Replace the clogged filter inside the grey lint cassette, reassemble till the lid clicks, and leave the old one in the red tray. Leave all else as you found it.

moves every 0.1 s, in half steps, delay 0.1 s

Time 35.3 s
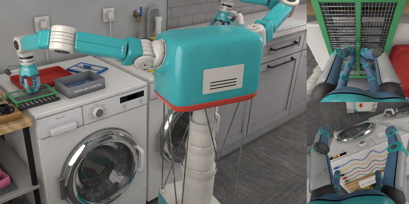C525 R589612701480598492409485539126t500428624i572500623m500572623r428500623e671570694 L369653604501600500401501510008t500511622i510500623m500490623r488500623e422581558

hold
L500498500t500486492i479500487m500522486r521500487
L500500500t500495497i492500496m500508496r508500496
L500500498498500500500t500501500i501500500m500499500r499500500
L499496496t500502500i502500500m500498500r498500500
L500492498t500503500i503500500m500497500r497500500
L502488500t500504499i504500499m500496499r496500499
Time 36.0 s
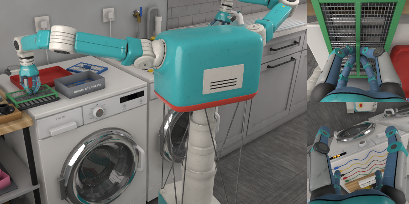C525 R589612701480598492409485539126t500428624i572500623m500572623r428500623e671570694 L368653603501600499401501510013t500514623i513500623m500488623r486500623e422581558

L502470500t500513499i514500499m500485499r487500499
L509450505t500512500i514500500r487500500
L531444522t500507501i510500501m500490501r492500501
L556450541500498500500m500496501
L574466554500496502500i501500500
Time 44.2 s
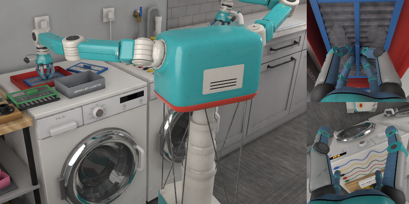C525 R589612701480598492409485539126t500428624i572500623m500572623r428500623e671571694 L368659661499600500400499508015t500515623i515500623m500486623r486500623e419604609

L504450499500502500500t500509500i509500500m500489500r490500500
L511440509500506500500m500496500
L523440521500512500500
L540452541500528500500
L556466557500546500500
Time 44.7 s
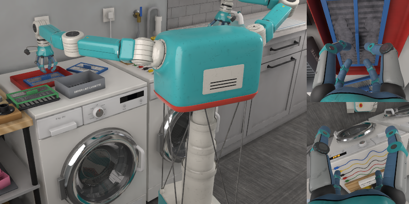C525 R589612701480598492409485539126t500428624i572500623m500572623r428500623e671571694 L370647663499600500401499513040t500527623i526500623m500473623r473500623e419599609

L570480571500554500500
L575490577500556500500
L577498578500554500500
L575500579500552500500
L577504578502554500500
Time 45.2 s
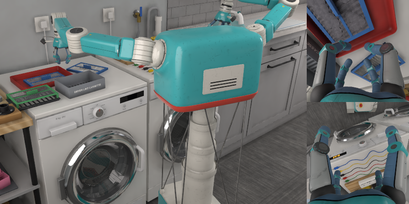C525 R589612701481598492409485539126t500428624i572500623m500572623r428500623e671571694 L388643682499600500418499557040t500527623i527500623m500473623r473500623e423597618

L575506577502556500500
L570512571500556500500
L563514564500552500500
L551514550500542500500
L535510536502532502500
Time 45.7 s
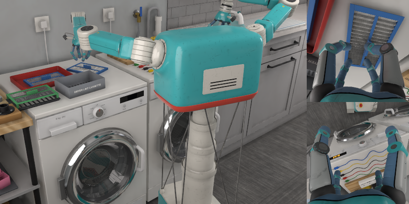C525 R589612701480598492409485539126t500428624i572500623m500572623r428500623e671571694 L408646702499600501456499590040t500527623i527500623m500473623r473500623e432599633

L519504518502518500500
L506500503500506500500
hold
hold
hold
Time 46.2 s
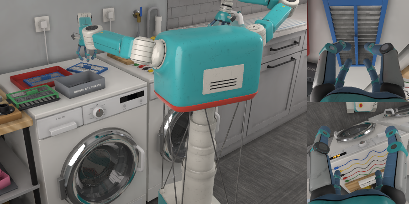C525 R589612701480598492409485539126t500428624i572500623m500572623r428500623e671571694 L413648706499600501470499595040t500527623i527500623m500473623r473500623e436599637

hold
L497518496t500495500i496500500m500505500r505500500
L497538494
L497544496t500495500i496500500m500505500r505500500
L500536498t500495500i496500500m500505500r505500500
L502526498t500495500i496500500m500505500r505500500
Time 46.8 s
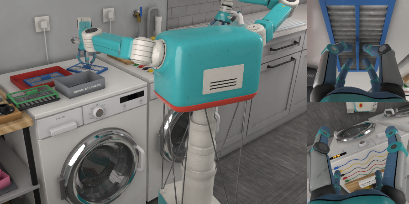C525 R589612701481598492409485539126t500428624i572500623m500572623r428500623e671571694 L412654706499600501470499595031t500522623i523500623m500477623r477500623e435603636

L500514498t500495500i496500500m500505500r505500500
L500506498t500495500i496500500m500505500r505500500
Lt500495500i496500500m500505500r505500500
Lt500495500i496500500m500505500r505500500
Lt500495500i496500500m500505500r505500500
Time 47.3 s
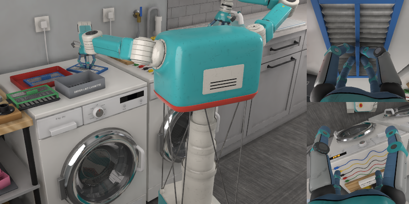C525 R589612701480598492409485539126t500428624i572500623m500572623r428500623e671571694 L412659706499600501470499595016t500514623i518500623m500484623r484500623e435605636

Lt500501500i496500500m500501500r506500500
Lt500501499i495500500r506500499
Lt500494497i494500497m500509496r507500496
Lt500486493i483500490m500520489r517500489
Lt500480488i475500482m500528481r526500480
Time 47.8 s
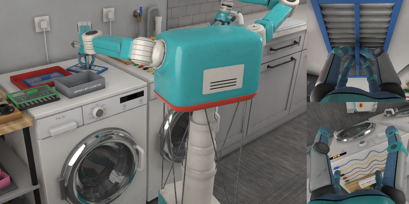C525 R589612701480598492409485539126t500428624i572500623m500572623r428500623e671571694 L412659706499600501470499595013t500512623i514500624m500486624r488500624e435605636

Lt500481488i474500482m500529480r527500480
Lm500528480
Li475500483
L500494500
L500488500r526500481
L501476496
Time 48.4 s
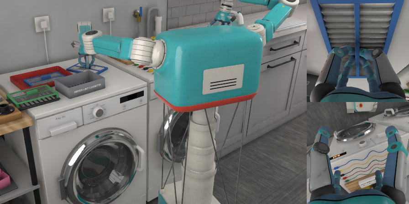C525 R589612701480598492409485539126t500428624i572500623m500572623r428500623e671571694 L412659706499600501470499595008t500509622i512500622m500488623r490500622e436605636

L501460494
L502446484502496500500
L504440471502492500500
L504444453500478500500
L503450433498462500500
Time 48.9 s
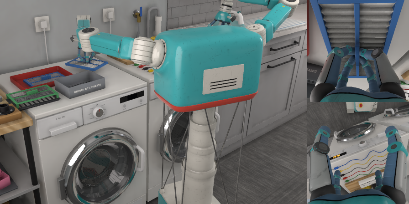C525 R589612701480598492409485539126t500428624i572500623m500572623r428500623e671571694 L413649703499600502467498594008t500509622i512500622m500488623r490500622e431600631

L505460415498450498500
L507472402498446498500
L508478398500446500500
L508480396500446500500
L508480394498446498500
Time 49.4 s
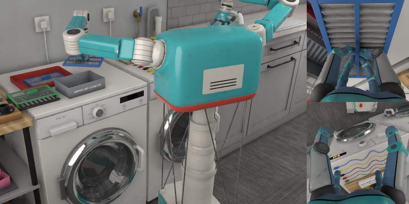C525 R589612701481598492409485539126t500428624i572500623m500572623r428500623e671571694 L414640680499600501430498572008t500509622i512500622m500488623r490500622e419597608

L506480396498446498500
L506482396498446498500
L508484396500448498500i476499484r525499482
L507492404500450498500
L505506421498454500500
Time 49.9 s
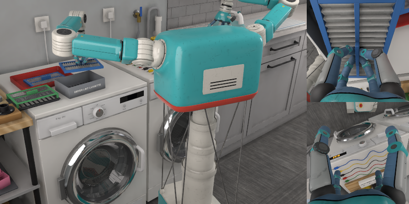C525 R589612701481598492409485539126t500428624i572500623m500572623r428500623e671571694 L415636652499600500405500530008t500509622i512500622m500488623r490500622e416590580

L505518447498466500500
L502528469500484498500
L500524486
L501512494
Lt500481488i476499484m500528479r525499482
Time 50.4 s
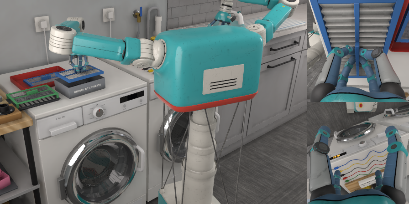C525 R589612701481598492409485539126t500428624i572500623m500572623r428500623e671571694 L416641639501600499400501505008t500509622i512500622m500488623r490500622e419584567

L500496500i476499484r525499482
Li476499484r525499482
L498498500501500506500i476499483r525499482
L498498498502500514500i476499483r525499482
L498504498504500514500i476498483r525498482
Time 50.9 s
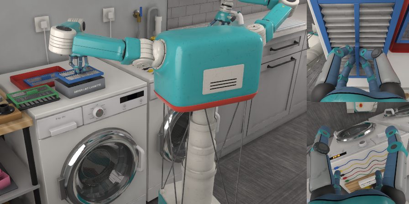C525 R589612701480598492409485539126t500428624i572500623m500572623r428500623e671571694 L416641639497600499400498506007t500509622i512500622m500488623r490500622e419584567

L500512498i476498484r525498482
L502516498i476498484r525498482
L506512499t500481487i476498484r525498482
L506510499499500496500i476498484r525498482
L502512500499500492500i476498484r525498482
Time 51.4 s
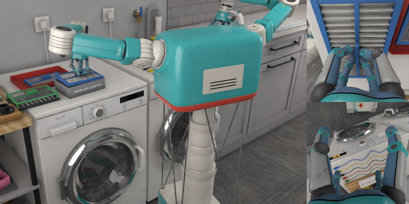C525 R589612701480598492409485539126t500428624i572500623m500572623r428500623e671571694 L416645639493600501400493506007t500509622i512500622m500488623r490500622e419584566

L498516498499500490500i476498484r525498483
L496520501499500490500i476498484r525498483
L496528501499500492500i476498484r525498483
L498536498i476498484r525498483
L498536498i476498484r525498483
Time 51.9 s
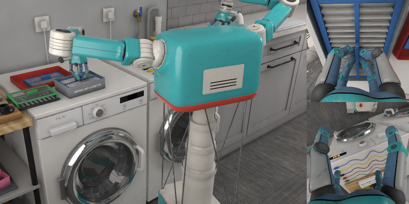C525 R589612701480598492409485539126t500428624i572500623m500572623r428500623e671571694 L415651639501600500400501506007t500509622i512500622m500488623r490500623e418587568

L500532498i476498484r524498483
L502522500i476498484r524498483
L502512500i476498484r524498483
Li476498484r524498483
Li476498484r524498483
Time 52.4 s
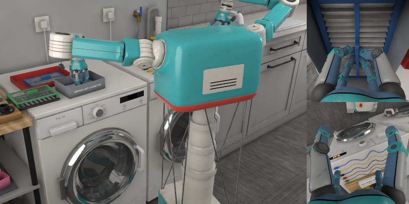C525 R589612701480598492409485539126t500428624i572500623m500572623r428500623e671571694 L415658639501600500400501506007t500509622i512500622m500488623r490500623e417590568

Li476498485r524498483
Li477497485r524497483
Li477497485r524497483
L500498498t500490494i487499493m500516491r513499492
L498500500t500499500i499500500m500501500r501500500
Lt500501500i501500500m500499500r499500500
Lt500503500i502500500m500498500r497500500
Lt500503499i503500499m500497499r497500499
L500496500t500509500i508500500m500493500r491500500
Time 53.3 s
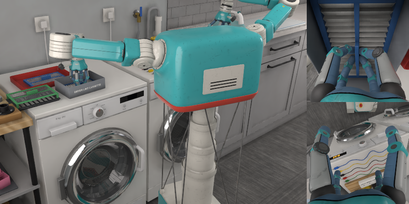C525 R589612701480598492409485539126t500428624i572500623m500572623r428500623e671571694 L415658639501600500400501506013t500512623i515500623m500485623r488500623e417590568

L500482500t500515500i516500500m500486499r485500500
L500462500t500512501r488500501
L495444495i505500500m500493500
L486432486m500498500r497500500
L468432472m500500501
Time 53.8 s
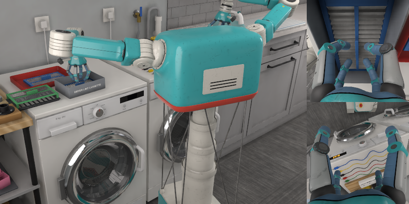C525 R589612701480598492409485539126t500428624i572500623m500572623r428500623e671571694 L414650639501600500400501506040t500526623i528500623m500473623r474500623e418587568

L448444459500502500500i499500501
L432462447m500501500
L425480440500502500500
L423490438500502502500
L421494436500502502500
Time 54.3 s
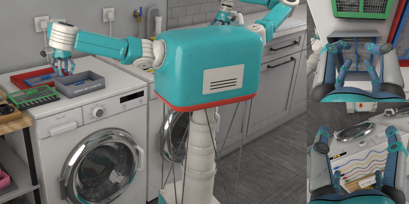C525 R589612701480598492409485539126t500428624i572500623m500572623r428500623e671571694 L398640626501600500400501507040t500527623i527500623m500473623r473500623e422578559

L419496436500502500500
L419498438500502500500
L425500440500502502500
L432504445500504502500
L443504455
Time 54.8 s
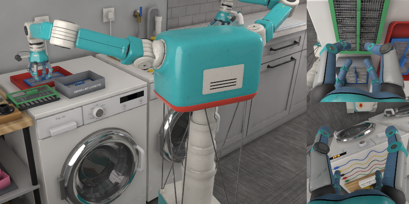C525 R589612701480598492409485539126t500428624i572500623m500572623r428500623e671571694 L377639610500600500400500509040t500527623i527500623m500473623r473500623e424576556

L459506467
L475504479
hold
hold
hold
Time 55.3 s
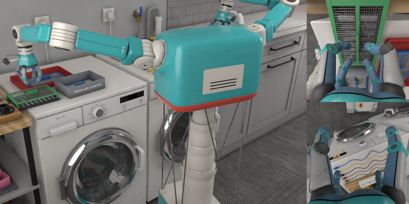C525 R589612701480598492409485539126t500428624i572500623m500572623r428500623e671571694 L369641604500600500401500510040t500527623i527500623m500473623r473500623e423578557

L500522500500500502500t500495500i494500500m500504500r505500500
L502544500
L502550500t500495500i494500500m500504500
L500540500502500502500t500495500i494500500m500505500r505500500
L500530498t500495500i494500500r505500500
